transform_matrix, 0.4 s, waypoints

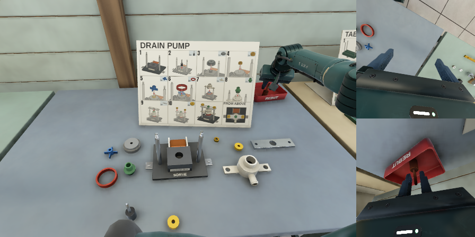R 647 -585 856, 42 -25 -87, 51 86 -1, 22. L 402 348 1014, 0 0 -100, 0 100 0, 110. Base. Head -16 42. Camera 110 -23 1264, 72 -20 -67, -27 -96 0
right matrix: -0.752 0.506 0.422 0.647 0.439 0.862 -0.253 -0.585 -0.492 -0.005 -0.871 0.856; gripper: 0.022
left matrix: -1.000 -0.001 0.000 0.402 -0.001 1.000 -0.001 0.348 0.000 -0.001 -1.000 1.014; gripper: 0.110
base: 0.000 0.000 0.000
head: -0.274 0.729

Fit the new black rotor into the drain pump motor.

right matrix: -0.752 0.506 0.422 0.637 0.438 0.862 -0.254 -0.577 -0.492 -0.006 -0.871 0.880
